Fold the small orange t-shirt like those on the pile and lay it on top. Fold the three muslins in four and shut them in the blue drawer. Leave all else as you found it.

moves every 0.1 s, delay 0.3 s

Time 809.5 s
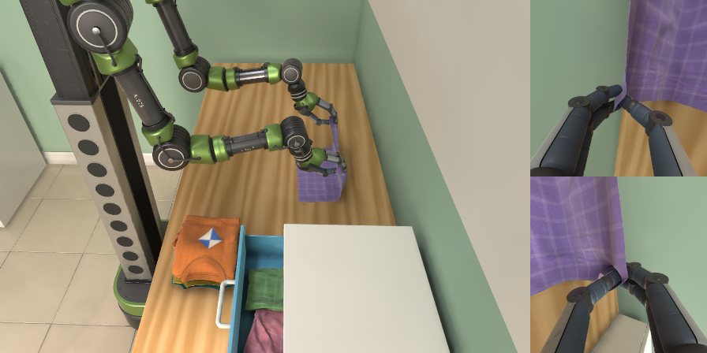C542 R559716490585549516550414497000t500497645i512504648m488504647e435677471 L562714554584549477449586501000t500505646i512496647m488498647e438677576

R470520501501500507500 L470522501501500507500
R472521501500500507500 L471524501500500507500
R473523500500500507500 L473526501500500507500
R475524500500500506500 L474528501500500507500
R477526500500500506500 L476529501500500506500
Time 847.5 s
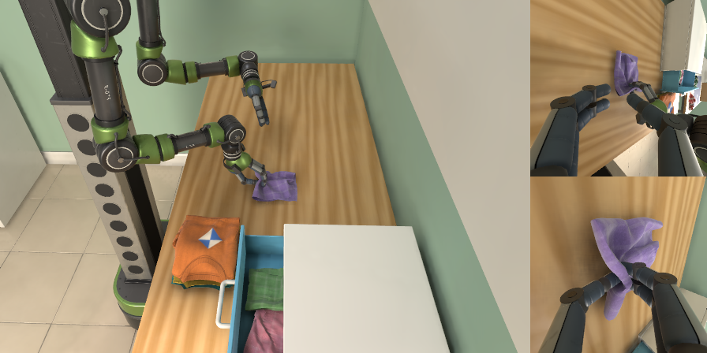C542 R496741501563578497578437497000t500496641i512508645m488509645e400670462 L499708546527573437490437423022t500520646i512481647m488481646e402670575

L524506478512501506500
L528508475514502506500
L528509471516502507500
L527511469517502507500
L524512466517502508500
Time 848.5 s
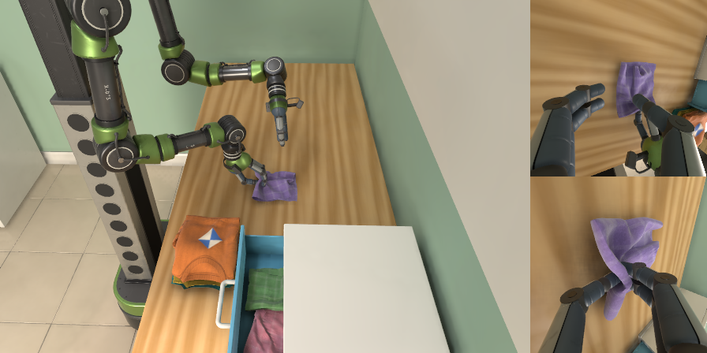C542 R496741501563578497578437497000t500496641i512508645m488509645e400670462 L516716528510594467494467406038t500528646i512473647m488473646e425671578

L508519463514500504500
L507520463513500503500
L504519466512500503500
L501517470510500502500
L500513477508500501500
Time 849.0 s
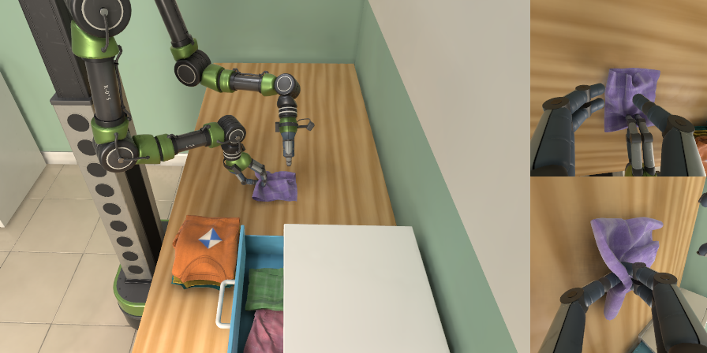C542 R496741501563578497578437497000t500496641i512508645m488509645e400670462 L521724513503599488496488401038t500528646i512473647m488473646e439668570

L499509485505500501500
L499508492
L499508497
L499512500
L499516500
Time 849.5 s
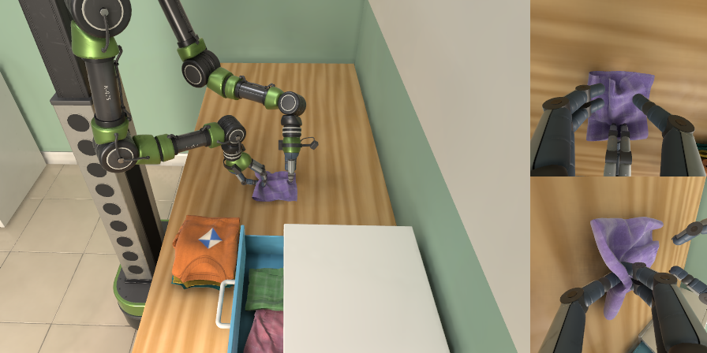C542 R496741501563578497578437497000t500496641i512508645m488509645e400670462 L522731502500600501496501400038t500528646i512473647m488473646e447664562

L499519500
L499520500
L500520500
L500520501
L499517501
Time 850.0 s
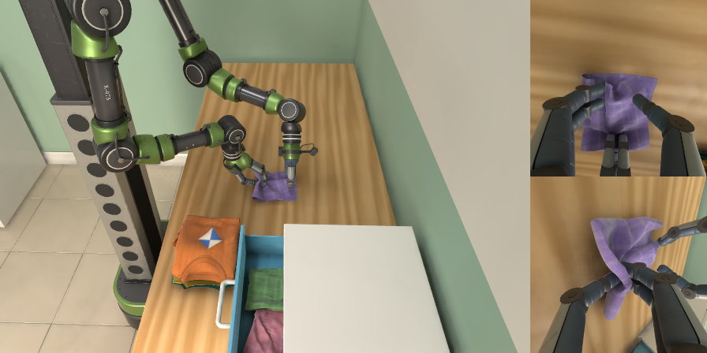C542 R496741501563578497578437497000t500496641i512508645m488509645e400670462 L522737502500600501496501400038t500528646i512473647m488473646e449664561

L499513501
hold
hold
hold
L499503501501500500500t500501500
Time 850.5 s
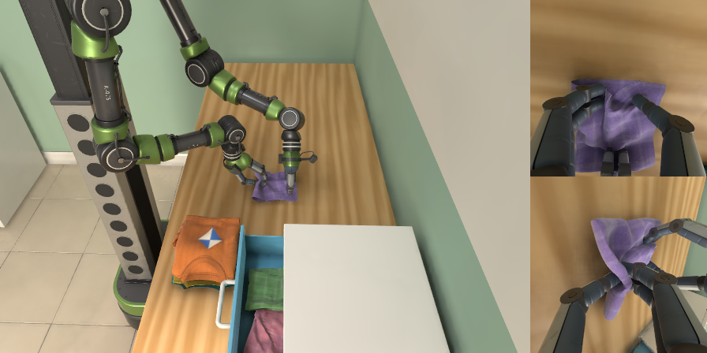C542 R496741501563578497578437497000t500496641i512508645m488509645e400670462 L522744502500600501496501400038t500528645i512473647m488473646e451663560

hold
Lm500500501
hold
L499502500t500505501i500496500m500496501
L499502499502500500500
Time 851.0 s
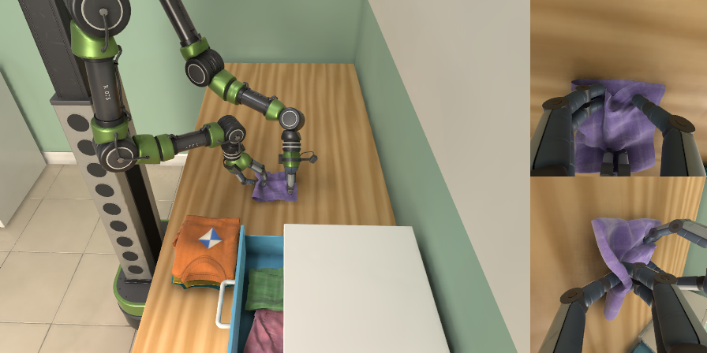C542 R496741501563578497578437497000t500496641i512508645m488509645e400670462 L522744502500600501496501400038t500528645i512473647m488473646e451663559

L499502497t500509501i500492500m500492501
L498502496t500509501i500496500m500492500
L498502496t500512501i500495500m500490500
L498502496t500512501m500492500
L498502497t500514500i500495500m500490500
L498503497t500512500
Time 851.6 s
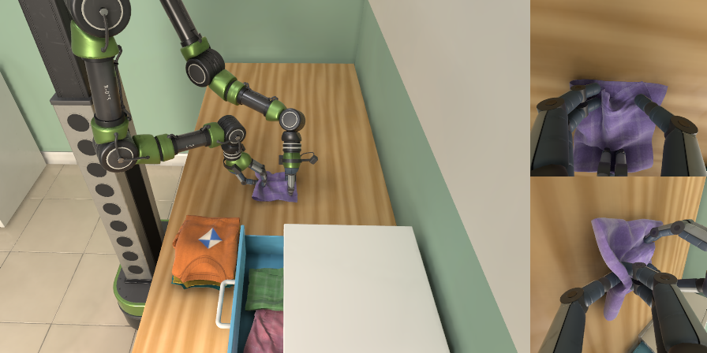C542 R496741501563578497578437497000t500496641i512508645m488509645e400670462 L522744501500600503496503400048t500532645i512467647m488467647e452662558

L497503496t500513499i500495500m500496499
L497502496500500500500t500510500i500496500m500500499
L497502496t500510500i500494500m500499500
L498502496
Lt500508500i500494500m500496501
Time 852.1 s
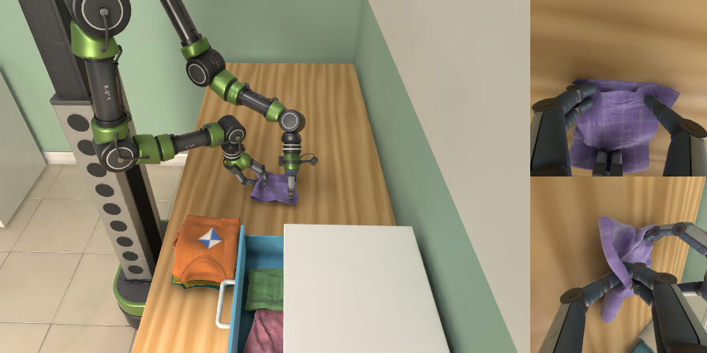C542 R496741501563578497578437497000t500496641i512508645m488509645e400670462 L522744499500600502496502400070t500546645i512461647m488457646e452662558

L499501496t500506500
L499501496t500508499i500493500m500494500
L499501496i500495500m500494500
L499501497t500505500i500497500m500494500
L498501498t500503500m500495499
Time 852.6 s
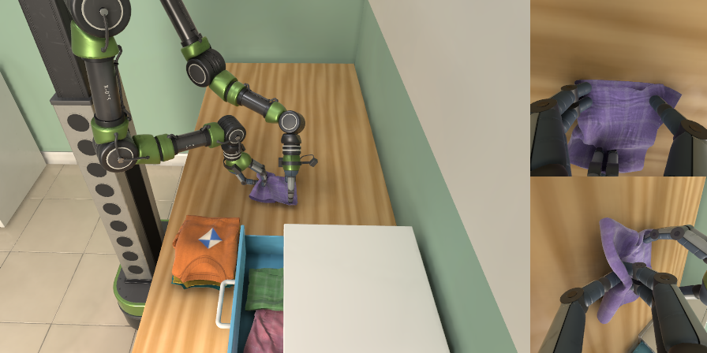C542 R496741501563578497578437497000t500496641i512508645m488509645e400670462 L522744497500600502496502400081t500553645i512454647m488455647e452662557

Lt500502500i500499500
Lt500497501i500502500m500501500
Lt500492501i500505500m500506500
Lt500490500i500507500m500508500
Lt500491500m500506500
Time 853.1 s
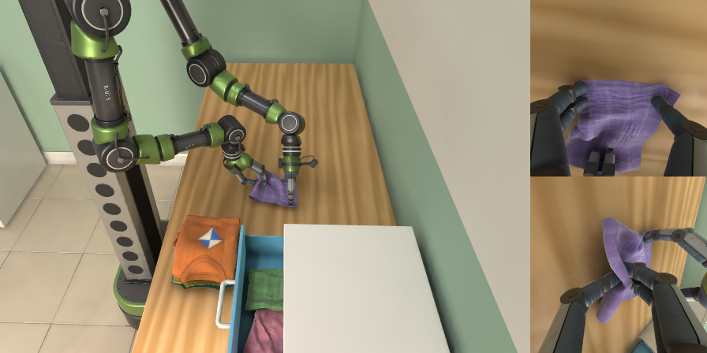C542 R496741501563578497578437497000t500496641i512508645m488509645e400670462 L522744496500600502496502400087t500555645i512451647m488450646e453661556

Li500504500m500504500
Lt500495500i500504500m500504500
hold
hold
hold
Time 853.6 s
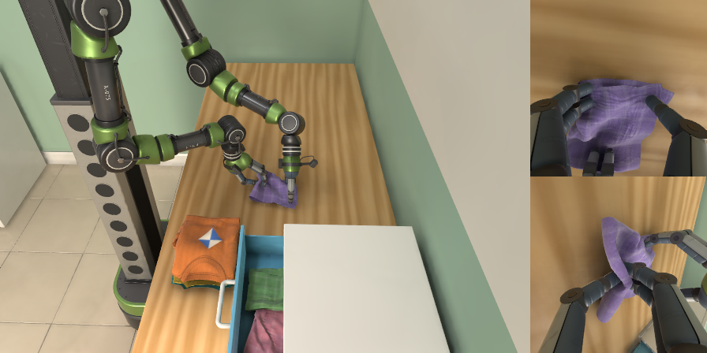C542 R496741501563578497578437497000t500496641i512508645m488509645e400670462 L522744496500600502496502400072t500547645i512458647m488457646e453661556

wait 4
L499498501
L499493501
L499483501
L499474501i500501500m500501500
L499468502t500506500i500491500m500491500
L500466505t500507500i500490500
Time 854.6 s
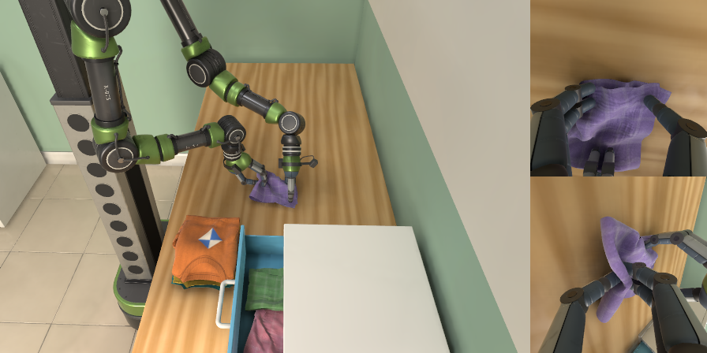C542 R496741501563578497578437497000t500496641i512508645m488509645e400670462 L522744496500600502496502400067t500544645i512460647m488460646e452661556

L502465508
L503466512m500496500
L504468515
L505471516
L504477514
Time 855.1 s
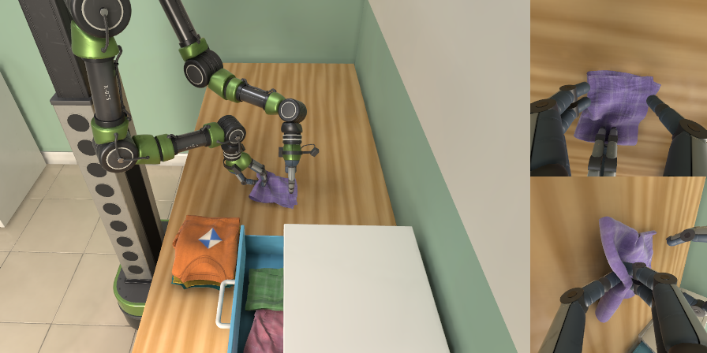C542 R496741501563578497578437497000t500496641i512508645m488509645e400670462 L522731497500600502496502400080t500549645i512452647m488452646e450663559

L503484511
hold
L500496503
hold
hold
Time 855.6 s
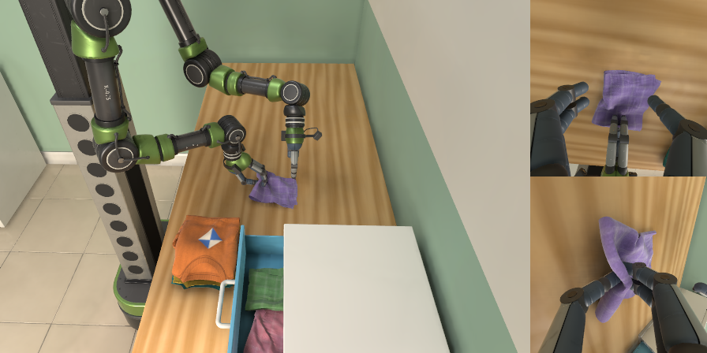C542 R496741501563578497578437497000t500496641i512508645m488509645e400670462 L524720503500600502496502400082t500550645i512451647m488451647e449664561

hold
L500498504499500499500t500495500i500504500m500504500
R500499500 L500497508499500498500t500487500i500512500m500512500
R500497499501501501500 L500496517498499496500i500512500m500512500
R501495499502502502500 L500495526497499494500t500488500i500512500m500512500
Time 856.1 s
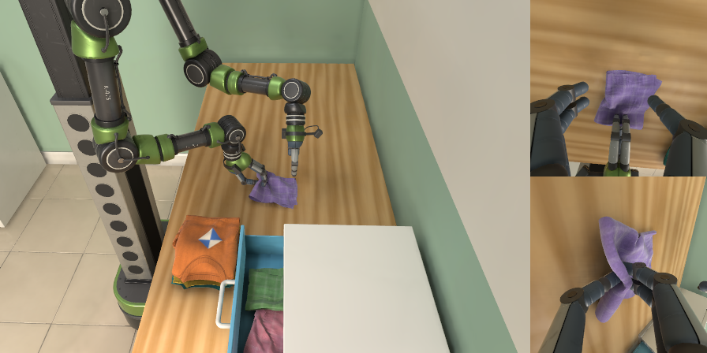C542 R496741501563578497578437497000t500496641i512508645m488509645e400670462 L524720504500600503496503400082t500550645i512451647m488451647e449664561

R501493498502502502500 L501493534496499491500t500488500i500512500m500512500
R502492498502503503500 L501491539495500489500t500488500i500512500m500512500
R504490497502503503500 L501490542495500488500t500490500i500512500m500512500
R506487497503504503500 L500489543495500487500t500494499i500505499m500505499
R507484496504505504500 L499489542494499485500t500498500i500503500m500503500
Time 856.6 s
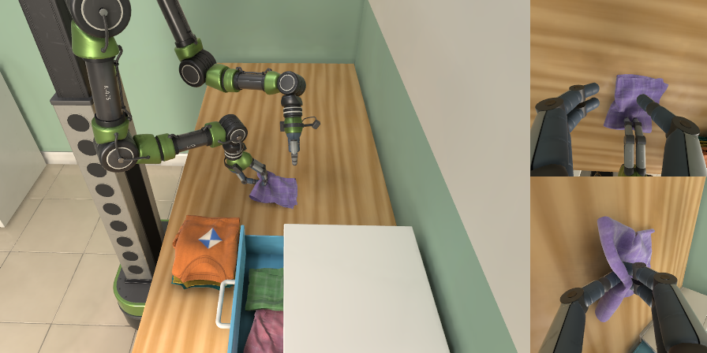C542 R497739501561579498579439495000t500496641i512508645m488508645e401670462 L525718513508600498497499400048t500532645i512467647m488467647e444666566

R509480495505507505500 L497489539493499484500t500496499i500504499m500504499
R511478495506511506500 L496489533493498484500t500489497i500509498m500509498
R513476495508515506500 L495489527494497484500t500499500i500501500m500501500
R517473495509517506500 L495490522494497485500t500495499i500504499m500504499
R520470494510519507500 L495491520494497485500t500506502i500497501m500497501
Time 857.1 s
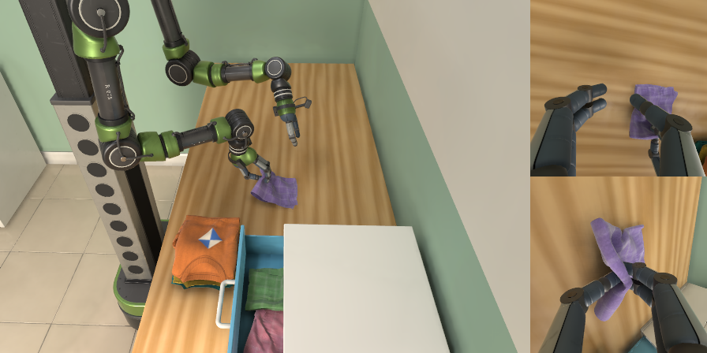C542 R499733499556583498582444486000t500496641i512508645m488508645e403670464 L526713529528595489497490401029t500523645i512477646m488477646e430670575

R522467493510519507500 L495492518494497485500
R524466494510519507500 L495492517494497485500i500497501m500497501
R524465495510519507500 L495492515494497485500
R525466496510519507500 L495493512494497485500
R524467498510519507500 L496494510493496485500
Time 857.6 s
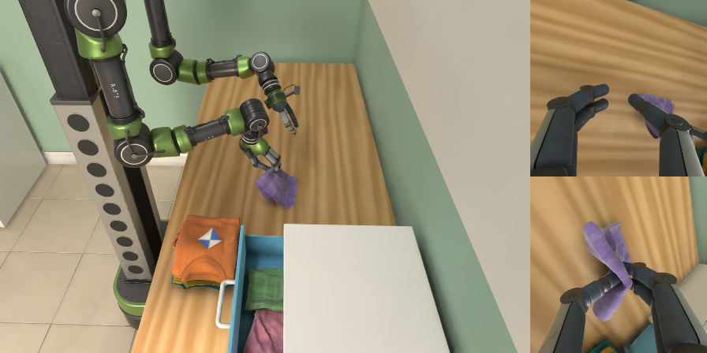C542 R507722497547588496579456458000t500496641i512508645m488508645e411671468 L525709538548586482497481402027t500523645i512478646m488478646e415671579

R523470499510519507500 L496494507494497485500
R521473501509519506500 L497495505495499486500
R519477503508520505500 L497495503497501487500
R518479505507521504500 L498496502498504488500
R517480506506521504500 L498496501500506489500
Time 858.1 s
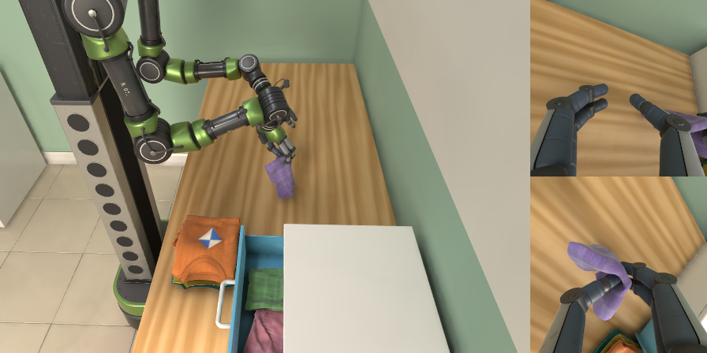C542 R516709495538592498569470434000t500496641i512508645m488508645e424670470 L524706543564573478497473404029t500524645i512477646m488477646e402670580

R516481507506521503500 L499496500501507489500
R516481506505521503500 L499496500502508490500
R516482506505522503500 L498496499502508490500
R516482506505522503500 L498496499502508490500
R516483506506522503500 L498496498502508490500
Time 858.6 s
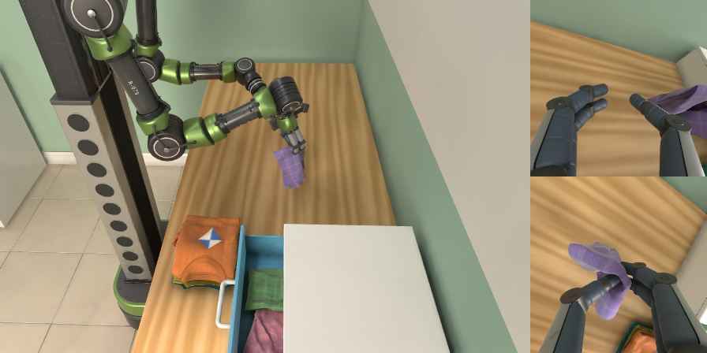C542 R525700498530595496545482413000t500496641i512508645m488508645e433669472 L524704543575560472486473405029t500524645i512477646m488477646e398669580

R515483506506521503500 L498497498502509490500
R515484506506521503500 L498497498502508491500
R515484507505522502500 L498497497501508491500
R515485507505522502500 L499497496501508491500
R515486507505522503500 L499497495502508490500
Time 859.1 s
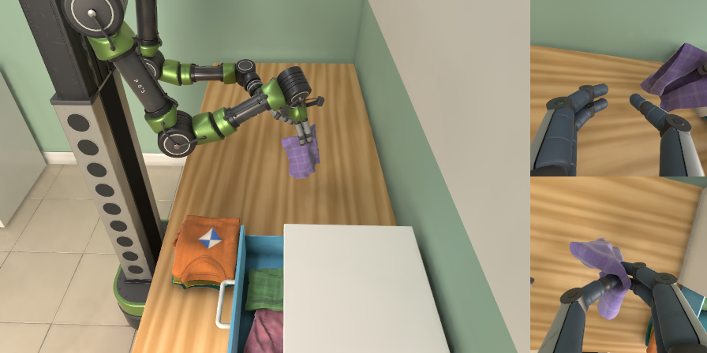C542 R532693500524597495516491402000t500496641i512508645m488508645e440667473 L523703543579549464471479407029t500524645i512477646m488477646e398669579

R515487506505521503500 L499497495502508490500
R515488506505521503500 L498497493502509490500
R515489507505522503500 L498498492502509490500
R515489507505522502500 L498499491502509491500
R514491507506522502500 L499499490502508491500
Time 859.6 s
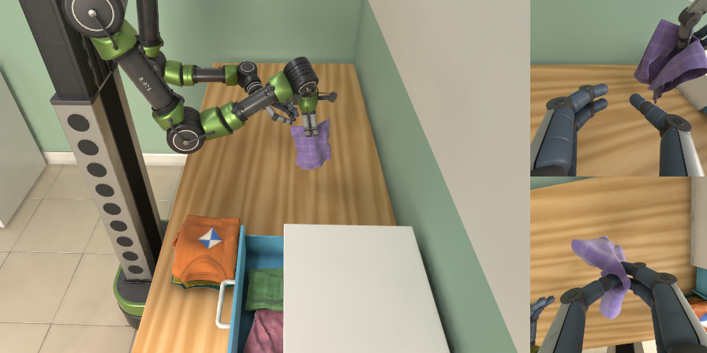C542 R538688503518598495485498401000t500496641i512508645m488508645e446665474 L523701541581539456458486410029t500524645i512477646m488477646e400670578

R514492507505521502500 L499498490502508491500
R512494506505520503500 L499499489501507491500
R511495506504518502500 L499499489501507492500
R508497504503514502500 L499500491501505494500
R505498503502509501500 L499499494501504496500
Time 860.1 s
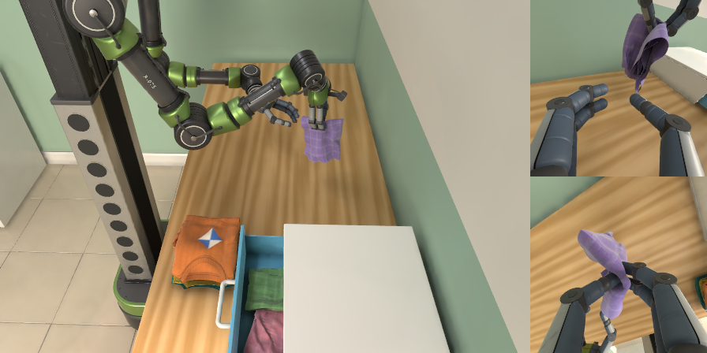C542 R545684506513599498455504411000t500496641i512508645m488508645e451663476 L523701537579530447446495416029t500524645i512477646m488477646e403670578

hold
R500498501501502500500 L499499498
hold
hold
hold
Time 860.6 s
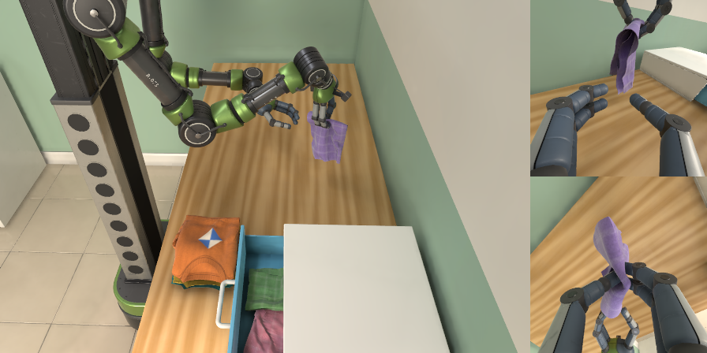C542 R548683507510599500441505419000t500496641i512508645m488508645e453661477 L523701534578525442441500420029t500524645i512477646m488477646e405670579

hold
hold
hold
hold
hold
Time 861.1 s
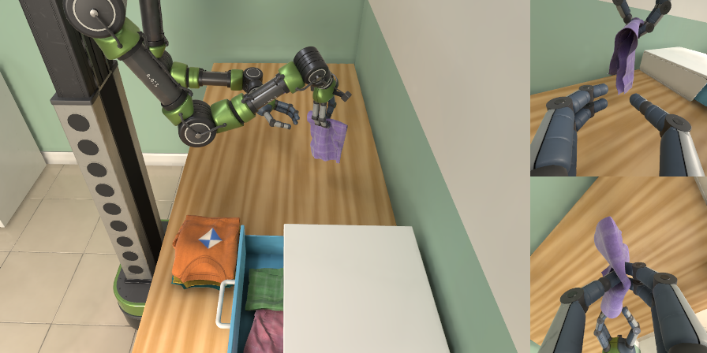C542 R548683507510599500441506419000t500496641i512508645m488508645e454661477 L523701533578525442441500420029t500524645i512477646m488477646e405670579

hold
hold
hold
hold
hold
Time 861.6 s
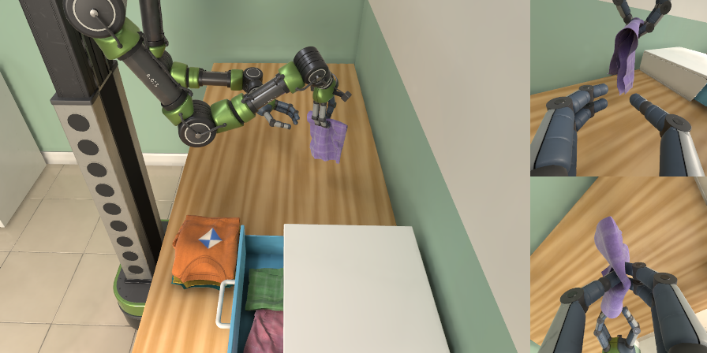C542 R548683507510599500441506419000t500496641i512508645m488508645e454661477 L523701533578525442441500420029t500524645i512477646m488477646e405670579

hold
hold
hold
hold
hold
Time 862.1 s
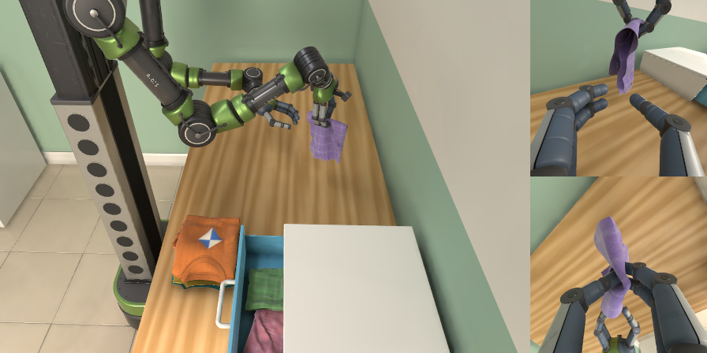C542 R548683507510599500441506419000t500496641i512508645m488508645e454661477 L523701533578525442441500420029t500524645i512477646m488477646e405670579

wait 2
R499499500500499500500 L500499500500501499500
R499499500500498500500 L501499499501502497500
R500499500500495500500 L503499498502504495500
R500499499500493500500 L504500498503506494500
R501498499500491500500 L505499497504508492500
R501498499500489500500 L507499497505509491500
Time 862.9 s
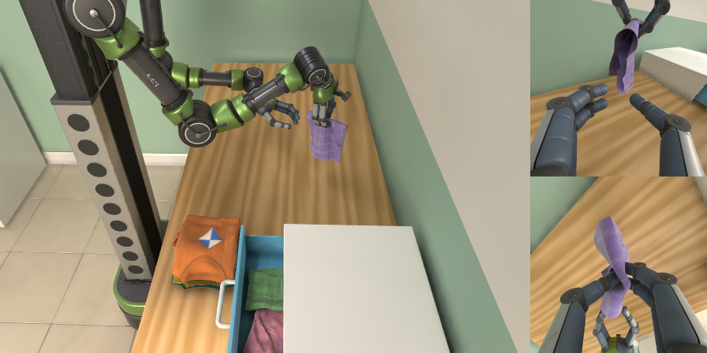C542 R548683507510600500442506419000t500496641i512508645m488508645e454661477 L523701533577524441440501420029t500524645i512477646m488477646e406670579

R500497500500488500500 L507499496506510490500
R500497500500488500500 L507499496506510490500
R500498499500488500500 L508499495506510490500
R501498499500487500500 L508499495506510490500
R501498499500487500500 L508499495506510490500
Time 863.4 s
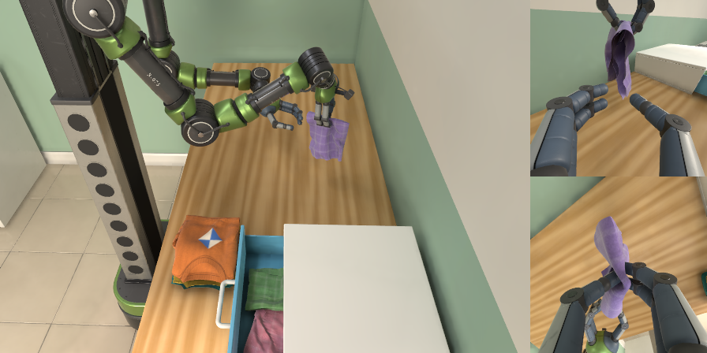C542 R548682507510600501455506411000t500496641i512508645m488508645e456660477 L526701532573519434431514429029t500524645i512477646m488477646e412671579

R501497500500487500500 L508498496506510490500
R500497500500488500500 L507498496506510490500
R500497500500488500500 L507498496506510490500
R501497500500488500500 L508498496506510490500
R501498499500488500500 L508499496506510490500
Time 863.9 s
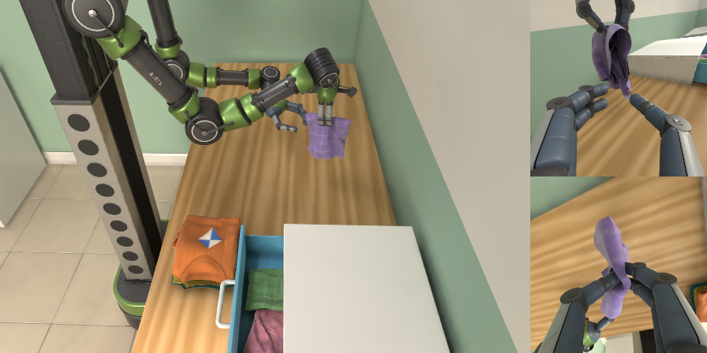C542 R549682507509600503472505404000t500496641i512508645m488508645e459659476 L530700530565514425425530441029t500524645i512477646m488477646e420671579

R501498499500488500500 L508499496506510490500
R500497499500488500500 L507499496505510490500
R500497500501488500500 L507498496505510491500
R500498500501489500500 L506498496505509492500
R500498500500492500500 L505499497504506494500
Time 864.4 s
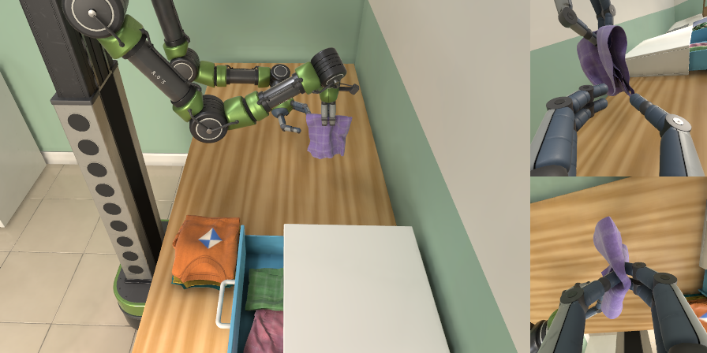C542 R550681507509600504489505401000t500496641i512508645m488508645e462657476 L533700528555512418423546455029t500524645i512477646m488477646e429670579

R500498500500495500500 L503499498503504496500
R499498500
hold
hold
hold
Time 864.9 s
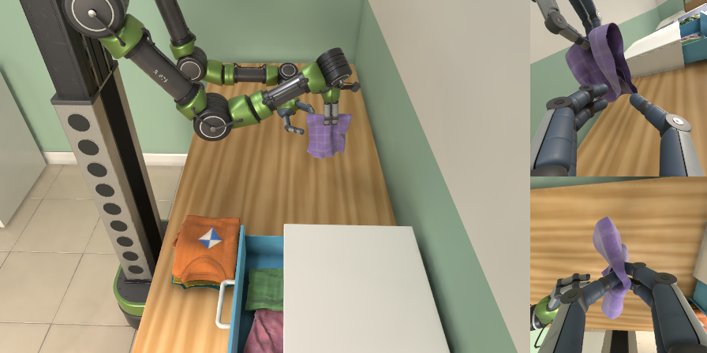C542 R550681507508599506501506400000t500496641i512508645m488508645e465655476 L535700527548512413424555466029t500524645i512477646m488477646e436669579

hold
hold
hold
hold
hold
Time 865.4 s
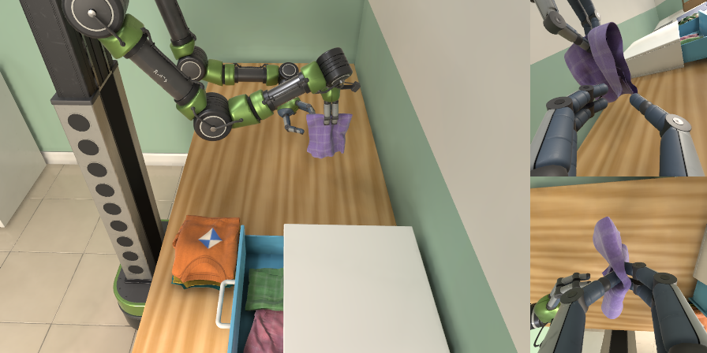C542 R550680507508599506502506400000t500496641i512508645m488508645e465655475 L535700527548512413424555466029t500524645i512477646m488477646e437669579

hold
L501500497t500496500i500504500m500504500
L503500493t500495498i500503499m500503499
L506501488t500497500i500502500m500502500
L508501484t500495498i500504499m500504499
L509501482t500489497i500509498m500509498
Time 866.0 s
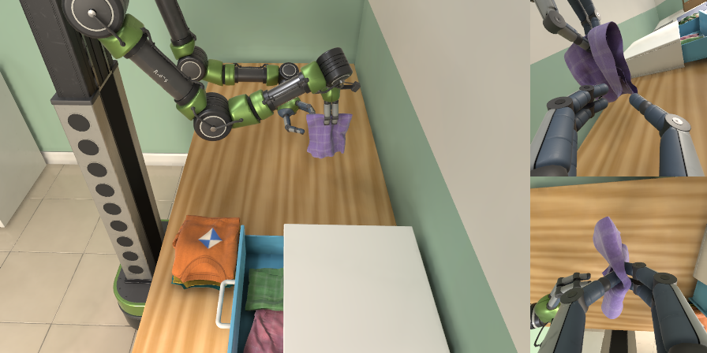C542 R550680507508599506501506400000t500496641i512508645m488508645e465655475 L536700526548512413424555466026t500523645i512479646m488479646e437669579

L509502482t500499500i500501500m500501500
L508501485t500496499i500504499m500503499
L506501488t500502503i500500502m500500502
L502500493499498499500t500500502i500502501m500502501
L500500496497496498500t500500502i500502501
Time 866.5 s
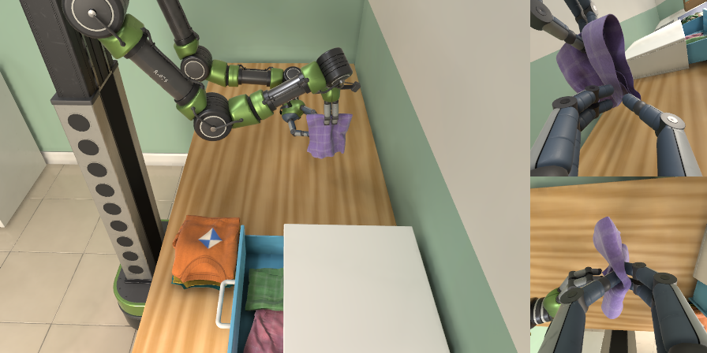C542 R550680507508599506501506400000t500496641i512508645m488508645e465655476 L539701520548512413424555466013t500515643i512484645m488485645e441668578

L499500499497496498500t500496500i500504500m500504500
Li500504500m500504500
Lt500495500i500504500m500504500
Lt500496500i500504500m500504500
Lt500496500i500504500m500504500
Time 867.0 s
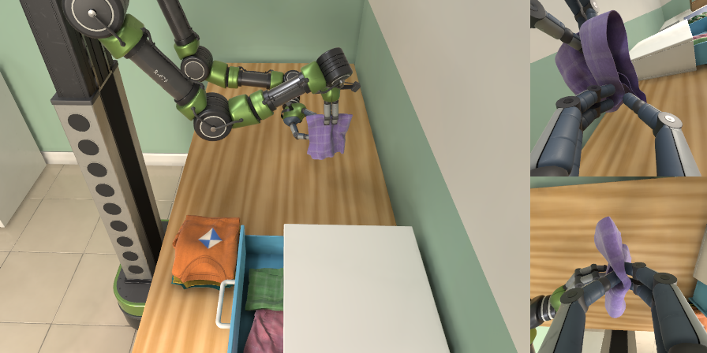C542 R550680507508599506501506400000t500496641i512508645m488508645e465655475 L541701517551509414426556462009t500513645i512487646m488487646e441668577

Lt500496500i500504500m500504500
Lt500496500i500505500m500504500
Lt500496500i500505500m500504500
Lt500496500i500505500m500505500
Lt500495500i500505500
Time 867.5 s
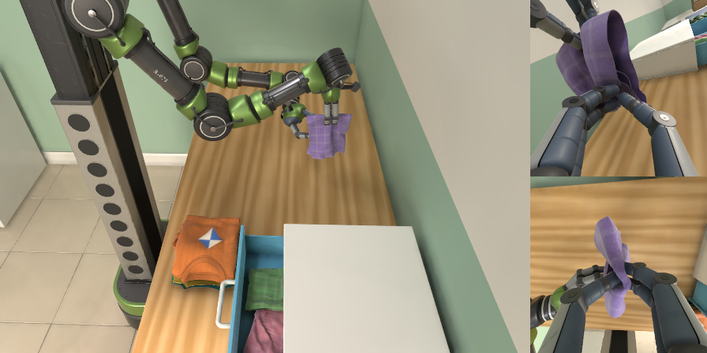C542 R550680507508599506501506400000t500496641i512508645m488508645e465655475 L541701517551508415426556461000t500507645i512493646m488493646e441668577

Lm500506500
Lt500492496i500506497m500507497
Lt500483491i500513494m500515493
Lt500475485i500519490m500521489
Lt500475485i500519490m500522489
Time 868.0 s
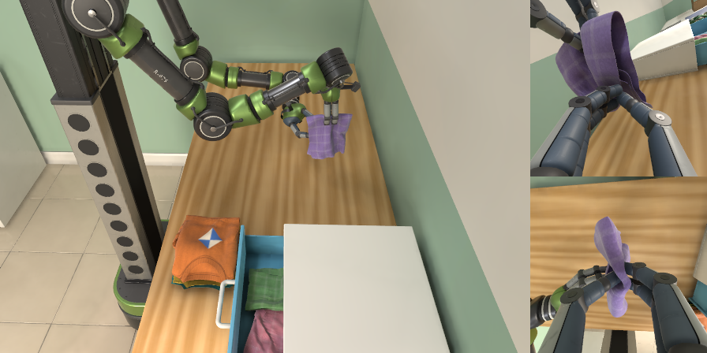C542 R550680507508599506501506400000t500496641i512508645m488508645e465655475 L541701517551508414426556462000t500506647i512497648m488494649e441668577

hold
hold
hold
L498499501t500481488i500515491m500515491
L497499502t500496495i500502496m500502496
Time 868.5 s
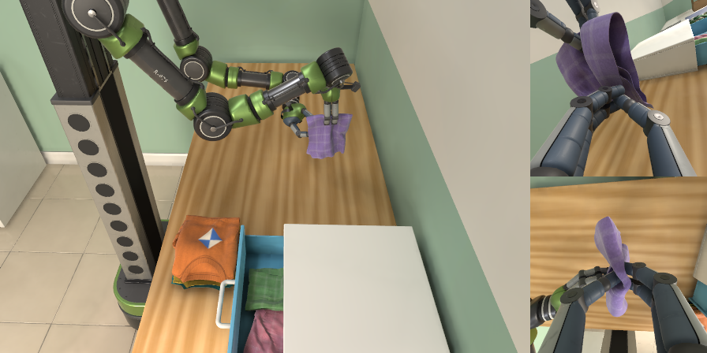C542 R550680507508599506501506400000t500496641i512508645m488508645e465655475 L541701517551508414426556462000t500501644i512500646m488499646e441668577

L496498505501500500500t500513500i500489500m500489500
L495498507501501500500t500525502i500476501m500476501
L494497509501502500500m500478501
L494498510t500516502i500483501
L493498511501502501500t500507500
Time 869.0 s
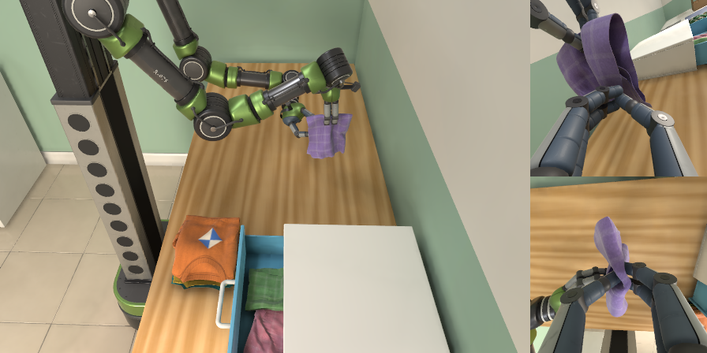C542 R550680507508599506501506400000t500496641i512508645m488508645e465655475 L540701518551509415426556462000t500503643i512497645m488496645e440668577

L493498511
L493498511501502501500
L494498510
L495498508501501500500
L496498505501501500500
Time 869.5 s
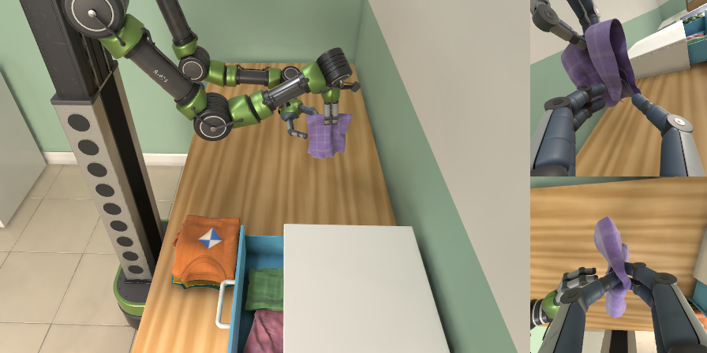C542 R550680507508599506501506400000t500496641i512508645m488508645e465655475 L538700523549510413425556464036t500527646i512474647m488474646e439669578

hold
L498499501
hold
hold
hold
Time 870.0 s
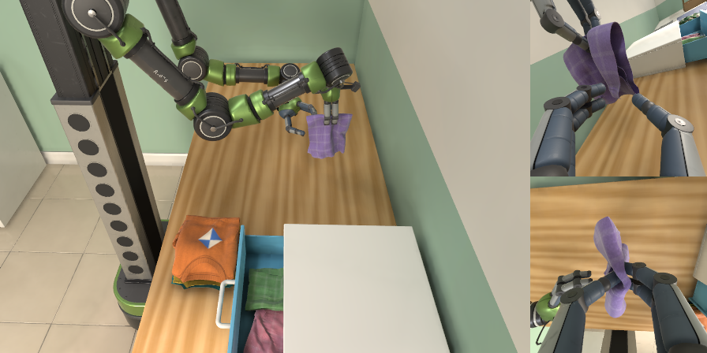C542 R550680507508599506501506400000t500496641i512508645m488508645e465655475 L536700525547512413424556466036t500528646i512474647m488474646e438669579

L499499500499499500500t500495500i500505500m500504500
L498500499498497499500
L498500498497494498500t500499500i500501500m500500501
L497500497496491496500t500495498i500504498m500504499
L497500497494489495500t500498500i500501500m500502500
L496501496493487494500t500495499i500504499m500503499
L496501496492486493500t500493498i500505499m500505499
L496501495492485493500t500501500i500500501m500500501
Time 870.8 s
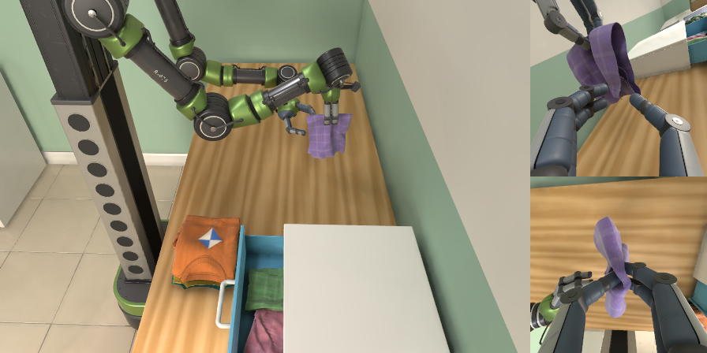C542 R550680507508599506501506400000t500496641i512508645m488508645e465655475 L536700525552508415427556460029t500524645i512478646m488477647e435669579

L496501496492485494500t500503501i500498501m500499501
L496501495492485494500
L497501496492485494500
L496501496492486493500
L496501496493487494500
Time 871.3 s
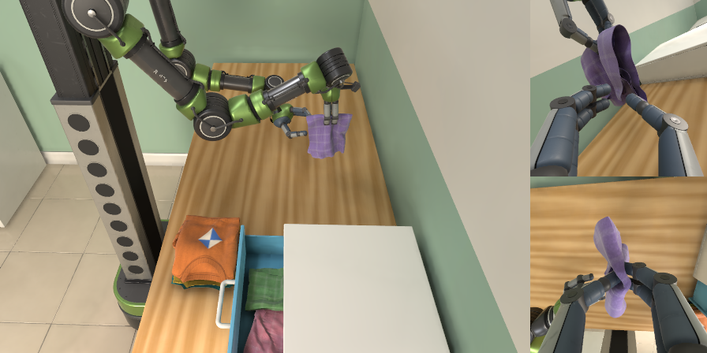C542 R550680507508599506501506400000t500496641i512508645m488508645e465655475 L536700524568494427442557441022t500520645i512480646m488480647e424671578

L497501497494488495500
L497501497495491496500
L498501499496493497500
hold
hold
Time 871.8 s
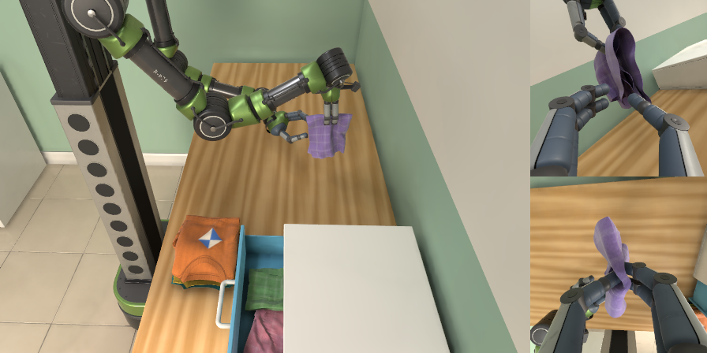C542 R550680507508599506501506400000t500496641i512508645m488508645e465655476 L535700522580481443460554426025t500522645i512479647m488479647e417671579

hold
hold
L501499498t500497500i500503500m500503500
L502499497t500496499i500503499m500504499
L505499496t500497500i500503500m500503500
L506499496t500495499i500504499m500504499
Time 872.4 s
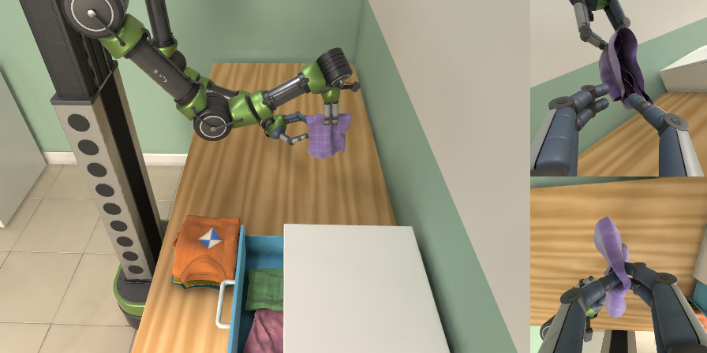C542 R550680507508599506501506400000t500496641i512508645m488508645e465655476 L535701522583477449466552422025t500522645i512479647m488479647e416671579

L509497494t500500501i500501500m500501500
L511497493
L512496492
L513496492t500501500
L511496493
